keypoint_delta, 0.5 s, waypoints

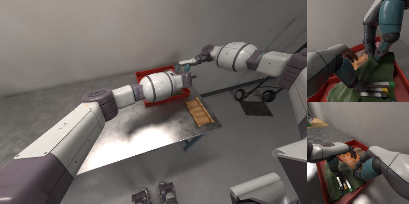R 196 578 645, -31 86 -41, -80 0 60, 0, tips 22 54 151, 32 70 154, 6 67 153. L 114 616 613, -7 97 23, 55 23 -80, 100, tips 21 2 154, 30 -118 155, 6 -118 155. Base. Head -14 54. Camera 673, 0 81 58, 100 0 0

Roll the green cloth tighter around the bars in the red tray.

R500500500t504523489i498480491m500492496 L483500500t500500500i500500500m500500500 E501500
